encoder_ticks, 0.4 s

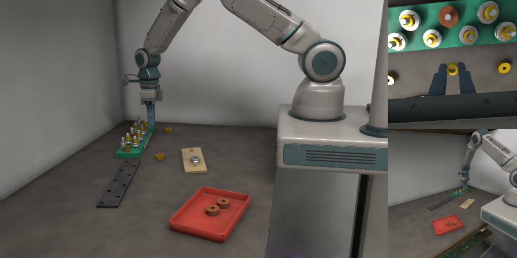R joints -5 48 -20 93 22 43 -35, 612 -88 884, 1 -1 -100, 17 -99 1, 18. Torso joints 562. Base. Camera 169 1090 1252, 23 -92 -31, -97 -23 -3
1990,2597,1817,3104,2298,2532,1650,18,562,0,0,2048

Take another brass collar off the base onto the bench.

2014,2658,1852,3127,2317,2448,1628,0,562,0,0,2048
